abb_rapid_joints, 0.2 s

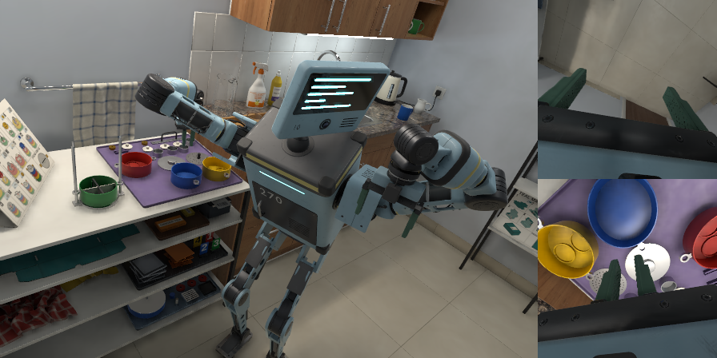R joints 151 32 72 135 -109 -71 -43, 7 -540 166, 1 0 -100, 82 -58 1, 21. L joints 31 123 40 112 -40 109 -137, 305 341 425, 0 0 -100, 0 100 0, 110. Torso joints 383. Base. Camera 1134 427 921, -78 -38 -50, -53 82 20
T_ROB_R: MoveAbsJ [151.4,32.2,71.7,135.1,-109.5,-71.0,-43.1], vmax, fine, tool0;
T_ROB_R: g_MoveTo 20.9;
T_ROB_L: MoveAbsJ [30.7,123.0,40.4,112.2,-40.3,108.8,-137.1], vmax, fine, tool0;
T_ROB_L: g_MoveTo 110.0;
Set_torso [383.4];
Set_base [0.0,0.0,0.0];

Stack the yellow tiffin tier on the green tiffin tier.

T_ROB_R: MoveAbsJ [150.4,42.4,71.5,136.4,-103.4,-70.8,-52.4], vmax, fine, tool0;
T_ROB_L: MoveAbsJ [30.7,123.0,40.4,112.2,-40.4,108.8,-137.2], vmax, fine, tool0;
Set_base [0.2,0.1,0.0];
